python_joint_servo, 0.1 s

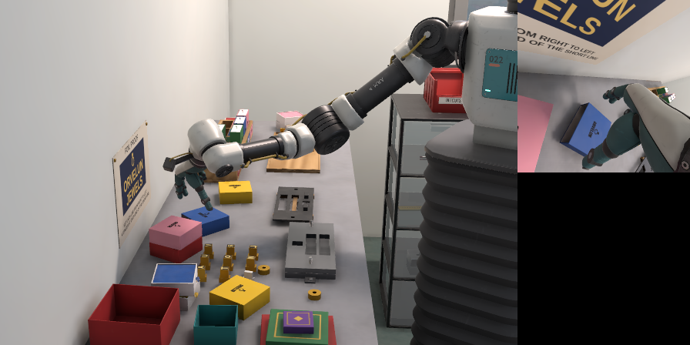R joints 26 41 60 -2 -99 78, 352 -654 85, -23 7 -97, -27 -96 -1, 96, tips 15 -12 123, 24 106 124, 7 106 125, -10 40 66, -22 39 59. Torso joints 387. Base. Camera 1584 407 738, -77 -54 -34, -57 82 0
arm.servo_j([0.448, 0.708, 1.041, -0.036, -1.736, 1.365])
arm.gripper.move(0.096)
arm.move_thumb(0.015, -0.012, 0.123)
arm.move_index(0.024, 0.106, 0.124)
arm.move_middle(0.007, 0.106, 0.125)
arm.move_ring(-0.010, 0.040, 0.066)
arm.move_little(-0.022, 0.039, 0.059)
torso.move(0.387)
base.move(0.000, 0.000, 0.000)

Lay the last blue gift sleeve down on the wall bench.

arm.servo_j([0.447, 0.702, 1.031, -0.046, -1.722, 1.366])
arm.move_middle(0.007, 0.107, 0.125)
arm.move_little(-0.021, 0.039, 0.059)
